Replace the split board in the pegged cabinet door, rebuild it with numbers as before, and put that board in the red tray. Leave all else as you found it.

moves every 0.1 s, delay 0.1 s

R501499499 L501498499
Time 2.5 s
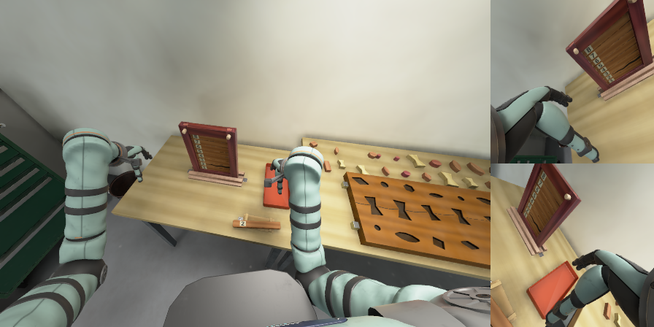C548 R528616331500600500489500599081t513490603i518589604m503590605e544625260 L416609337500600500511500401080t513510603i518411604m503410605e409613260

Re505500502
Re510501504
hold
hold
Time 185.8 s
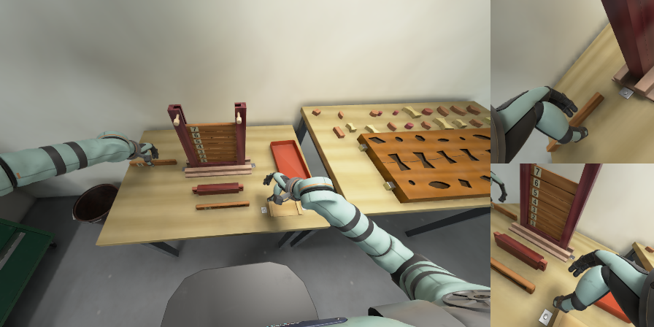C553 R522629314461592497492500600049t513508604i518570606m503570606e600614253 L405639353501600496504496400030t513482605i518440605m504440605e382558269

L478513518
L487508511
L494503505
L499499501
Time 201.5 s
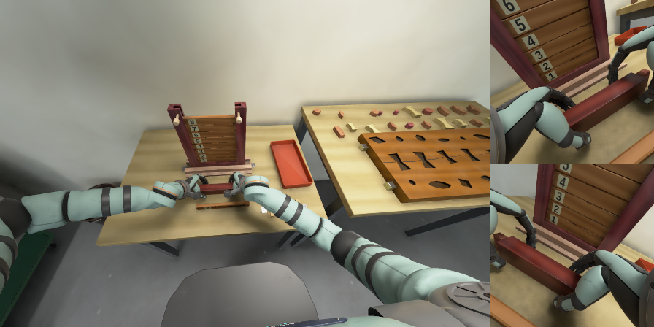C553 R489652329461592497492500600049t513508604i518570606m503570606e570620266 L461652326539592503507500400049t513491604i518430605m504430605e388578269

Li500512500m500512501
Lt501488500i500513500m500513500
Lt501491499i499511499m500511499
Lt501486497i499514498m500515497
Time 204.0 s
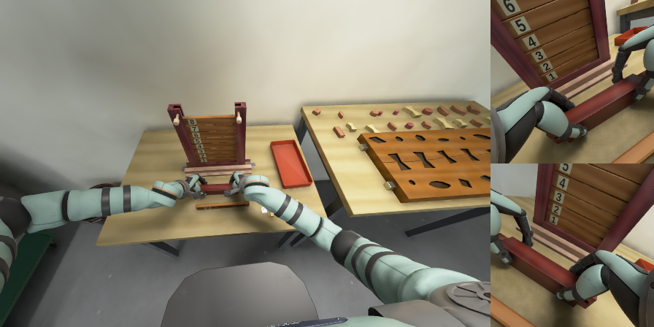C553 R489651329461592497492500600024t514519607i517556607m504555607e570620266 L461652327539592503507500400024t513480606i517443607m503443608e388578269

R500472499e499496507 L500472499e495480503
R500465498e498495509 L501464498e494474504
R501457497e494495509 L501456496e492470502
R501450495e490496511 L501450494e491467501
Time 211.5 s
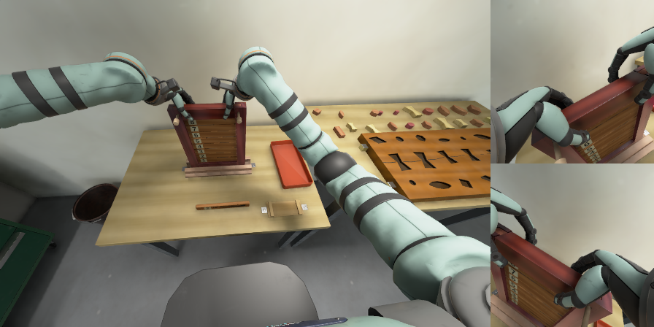C553 R486582360464593497491500600042t513511605i518566606m503566606e556583303 L459583357541591504509500400044t513489604i518432606m503433606e391537278

Rt499502500 Lt500498500i500501500m501501500
Ri500499500
hold
R501497499t500501500 L501497498
R501487498 L501488497
R502476497 L501477497
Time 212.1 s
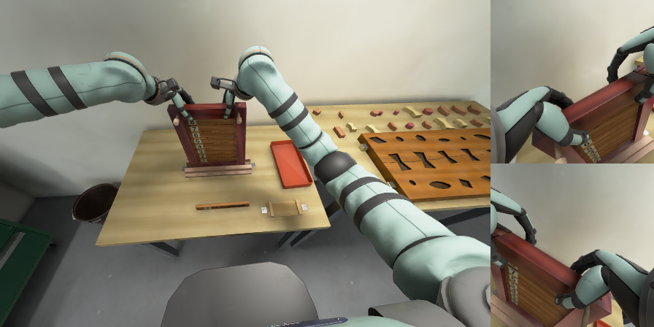C553 R486581360464593497491500600042t513512605i518566606m503567605e556583303 L459582357541591504509500400042t513488604i518433606m504433606e391537278

R502469496 L501469496
R501467492499499500500 L501468492499501500500
R502476477495498500500 L503476478496503500500e496484492
R504488461492497500500 L504487463493504500500
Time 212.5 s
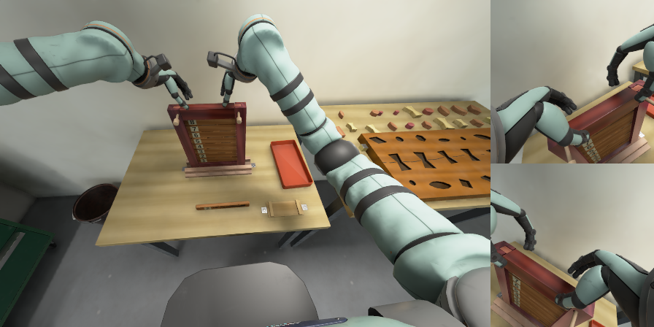C553 R486569357464593495490501599041t513512605i518566606m503567605e554576306 L459570354541591502508499400042t513488604i518433606m504433606e391532276

R505496453491497500500 L505495454491504500500
R506501452490496500500 L504501451489504500500
R507513457488496500500e515507497 L502513456488505500500
R508527464487496499500e514516493 L500525464488506500500
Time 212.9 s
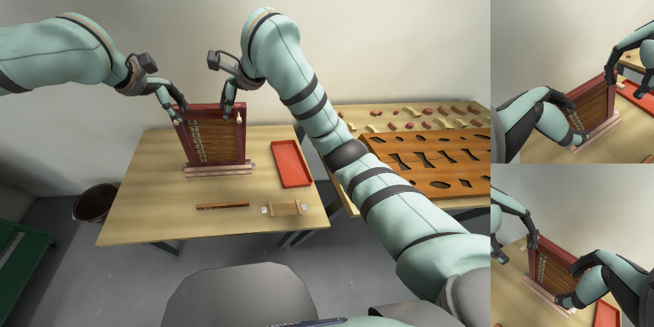C553 R488568337464591481485514598041t513512605i518566606m503567605e559575307 L460569334541590487502485401041t513488604i518434606m504433606e386526269

R507535476488495499500e511524489 L498534476488506500500
R506537487490496500500e506528486 L496537488490504500500
R505533496493498500500e501527486 L497532497494503500500
R503526502 L499525502
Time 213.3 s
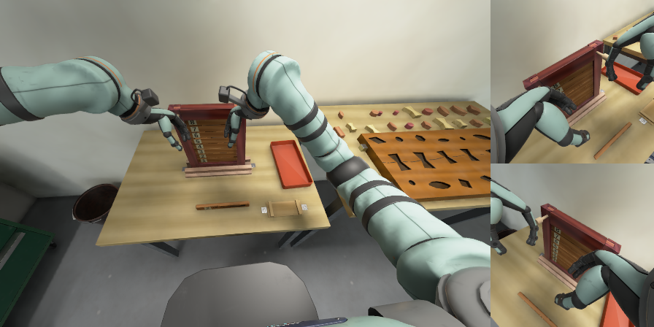C553 R491584328466587465480530593041t513512605i518566606m503567605e564585302 L459584325540587471495470405041t513488604i518434606m504433606e383531267

R501519504499499500500 L500519504499500501500
R500514503 L500514504
R501508502 L500508502500500500500
hold
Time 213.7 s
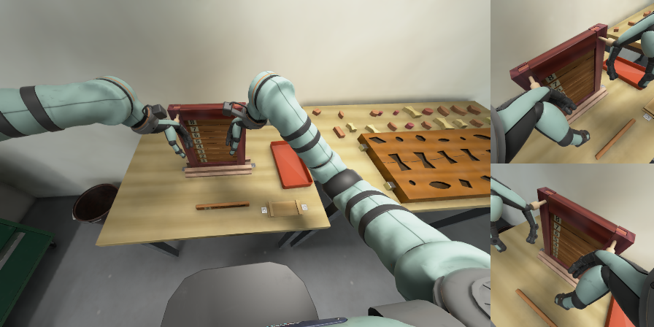C553 R491592330466586463479532592041t513512605i518566606m503567605e563593298 L458593327539587469494468405041t513488604i518434606m504433606e384536270

hold
hold
R501499500 L501498500
R501499502 L501498503
R501499503 L502498504
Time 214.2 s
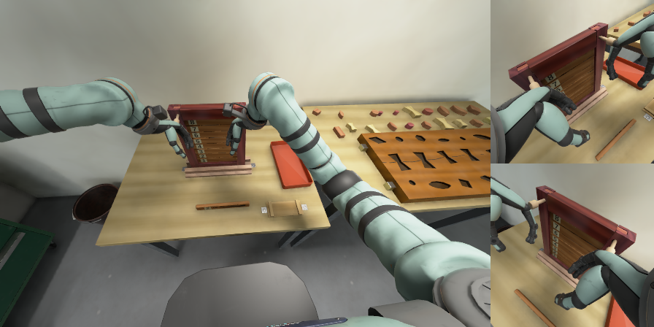C553 R491593331466586463479531592041t513512605i518566606m503567605e563593298 L458593328539586469494469405041t513488604i518434606m504433606e384536270

R501499504 L501498504
R500498504 L500498505
R500497504 L500498505
R500498506 L500499506
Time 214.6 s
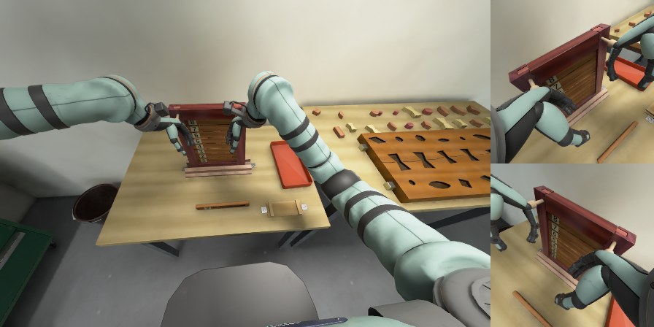C553 R491593333466587463479531593041t513512605i518566606m504566605e562593298 L458592330539587469494469405041t513488604i518434606m504434606e385537272

R501498508 L500500506
R501498509 L500499507m499500499
R501499509 L500499508
R501499508e494499501 L500499507
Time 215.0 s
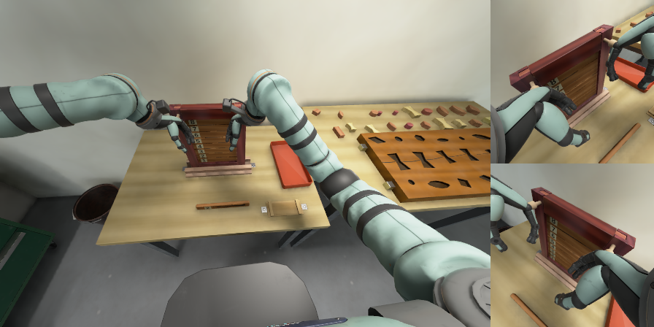C553 R490593335466587463479531593041t513512605i518566606m504566605e561593299 L458593333539587469494469405041t513488604i518434606m503435605e386537273

R501498508e494499501 L499499507
R501498508 L499499507
R501498508 L500499507m500498500
R501499509m500502500 L500499507
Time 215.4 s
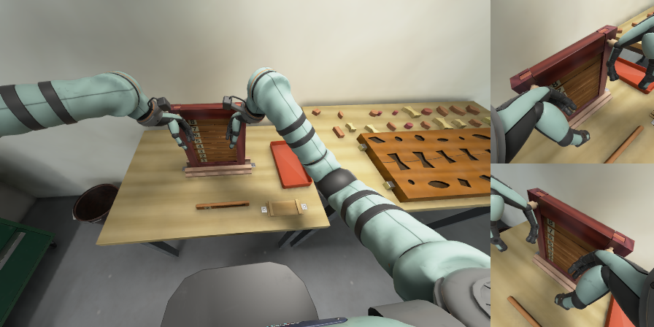C553 R490593338466587464479531593041t513512605i518566606m503565605e560593299 L458593336539587469494469405041t513488604i518434606m503435605e387538275

R501499509 L499499508m500498501
R500499508 L499498508
R500499508 L499498508m501499501
R501499508 L499498508m501498500
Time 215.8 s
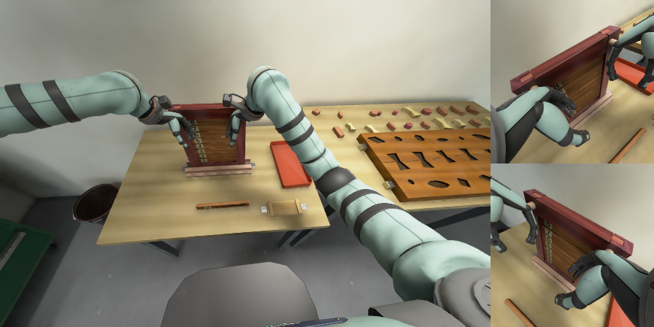C553 R490593340466587464479530593041t513513605i518566606m503566605e559592300 L458593338540587470495469405041t513488604i518434606m503435605e387539276

R501499508 L499498508
Rm500503500
hold
Ri500499500m500502500 Lm500496500
R501499503t500505500i500495500m500496500 L500498504t500506501i500495500m500489500
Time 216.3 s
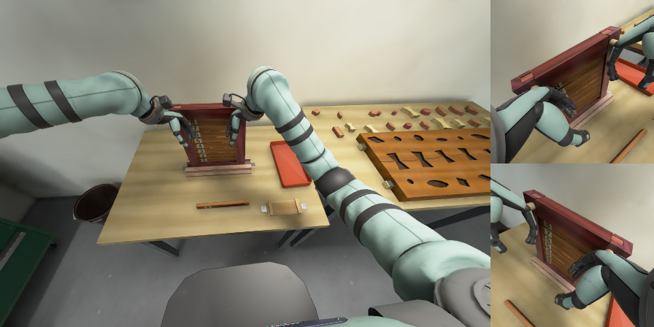C553 R490593341465587465480530593040t513513605i518566606m503565605e558592301 L458593339540587471495470405040t513488604i518434606m504435605e388539277

R502499496 L500498498t500509500i500491500m500484499
R502500487t500502500i500498500m500499500 L500498490m500484499
R502502478500499499500t500505499i500497499m500498499e506506496 L499498481m500488499
R499509474502500497500t501510498i500494499m500497499e503512492 L492497475m500498500
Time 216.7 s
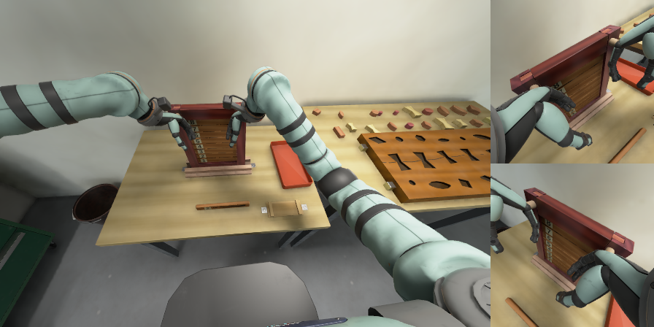C553 R490593337466587463479531593033t513516605i518562606m503562605e560592298 L458593335540587470495469405058t513495605i518426606m504422605e387538273

R496521475505500495500t500502500i500498500m500499500e499517487 L481497474m500505500
R493533477507500492500t500505499i500496499m500498500e496522483 L473498477
R491541479508501491500t499496501i500503501m500501501e494524480 L470499480m500505500
R491544481508501491500e495523479 L475499484
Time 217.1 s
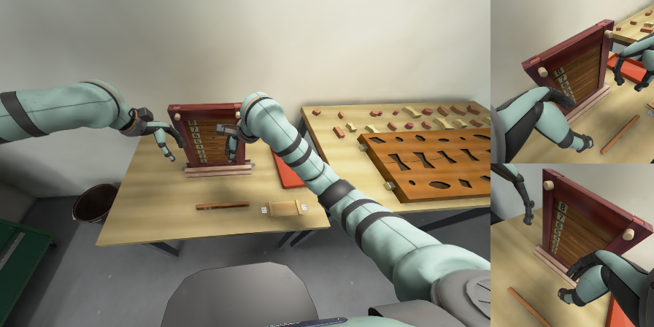C553 R489603327473591470482526595025t513521604i518558605m503560605e561600293 L450593325540587470494469405060t513497604i518425606m504422605e379536264

R492543480508500491500i500503501 L483498489
R492544479509500491500t500498500i500501500 L491498494
R492544479509501491500 L498498497
R493542480508501491500
